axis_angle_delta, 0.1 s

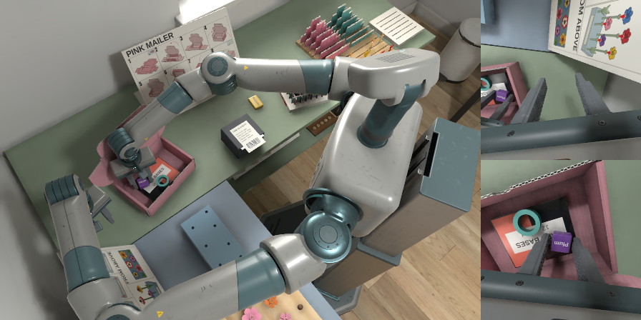R 658 159 30, 0 0 -100, 60 80 0, 44. L 631 376 162, 0 0 -100, 22 98 0, 55. Base. Camera 162 520 1185, 17 -44 -88, -91 -41 3

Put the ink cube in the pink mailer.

right position: 0.0 0.0 0.8; rotation: -0.65 -0.76 0.05 0.1
left position: 0.0 0.0 0.0; rotation: 0.99 -0.14 0.03 0.1
base: 0.0 0.0 0.0
